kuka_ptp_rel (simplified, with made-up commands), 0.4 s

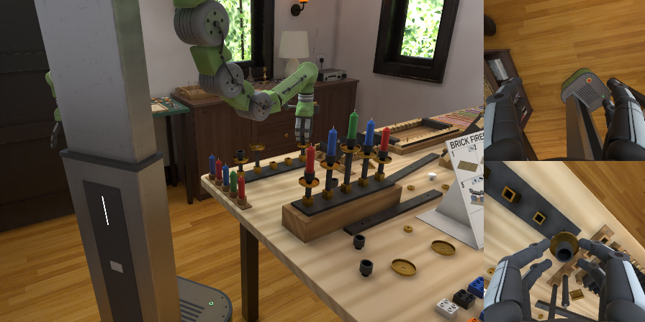R joints 20 22 19 67 127 139 101, 552 -370 121, 0 0 -100, 99 11 0, 42, tips 19 -29 147, 18 29 147, -18 29 147, -18 -29 147. L joints 80 -46 66 90 55 -142 110, 129 464 128, 0 0 -100, 70 -71 0, 126, tips 18 74 147, 18 -74 147, -18 -74 147, -18 74 147. Torso joints 745. Base. Camera -778 -719 599, 83 39 -40, 42 -91 -2

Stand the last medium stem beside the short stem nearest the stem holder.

R: PTP_REL {A1 2.00, A2 0.44, A3 7.51, A4 -5.34, A5 -3.93, A6 5.19, A7 -28.16}
R: GRIP(41.4)
L: PTP_REL {A1 -0.08, A2 -0.05, A3 0.03, A4 0.03, A5 -0.02, A6 0.00, A7 0.08}
